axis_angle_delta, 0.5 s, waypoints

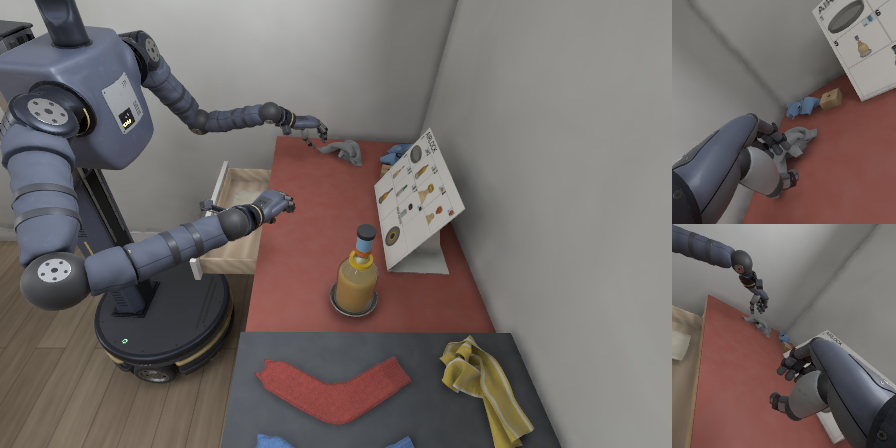R 512 -123 912, 23 45 -86, 40 77 50, 26, tips 15 26 124, 21 67 126, 4 67 125, -13 68 121, -28 70 110. L 613 341 873, 39 17 -91, -84 -34 -42, 29, tips 15 -25 124, 21 -69 125, 4 -69 125, -13 -69 122, -28 -71 109. Base. Camera 626 -849 1572, 6 72 -69, 100 0 8

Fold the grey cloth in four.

right position: 0.0 0.0 0.0; thumb: 0.0 0.0 0.0; index: 0.0 0.0 0.0; middle: 0.0 0.1 0.0; ring: 0.0 0.0 0.0; little: 0.0 -0.1 0.0
left position: 0.0 0.0 0.0; rotation: 0.52 -0.85 0.06 0.1; gripper: 2.9; thumb: -0.1 0.0 -0.1; middle: -0.1 0.1 0.0; ring: 0.0 0.0 -0.1; little: 0.0 0.0 0.0
base: 3.6 0.0 0.0
